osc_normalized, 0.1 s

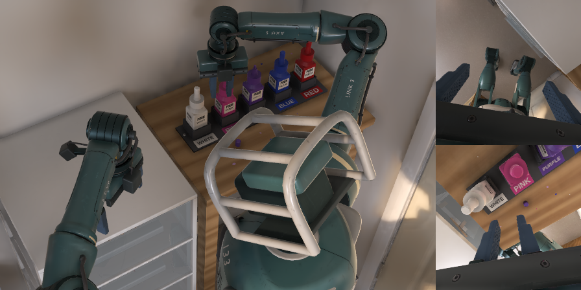R 353 -390 171, 0 -1 -100, -80 -59 1, 26. L 348 58 274, 0 0 -100, 0 -100 0, 110. Base. Camera -120 653 1336, 27 -59 -77, -89 -45 3

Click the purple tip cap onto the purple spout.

[-0.080, -0.005, -0.107, 0.000, 0.000, 0.000, 0.53, 0.000, 0.000, 0.000, 0.000, 0.000, 0.000, -1.00, 0.000, 0.000, 0.000]
